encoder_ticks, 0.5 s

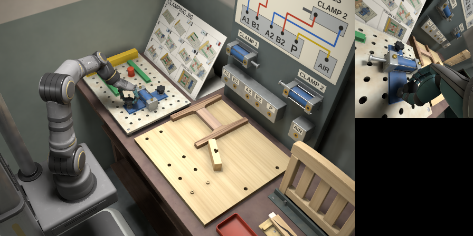R joints -48 9 -3 108 -40 68 107, 403 193 86, 0 0 -100, 70 -71 0, 29, tips 13 17 104, 18 58 105, 3 60 105. Torso joints 394. Base. Camera -52 -812 1078, 40 58 -71, 82 -57 0
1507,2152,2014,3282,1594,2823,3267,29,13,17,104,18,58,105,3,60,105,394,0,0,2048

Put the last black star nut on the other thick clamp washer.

1507,2167,2014,3292,1588,2803,3284,14,14,40,98,18,44,102,3,51,102,394,0,0,2048
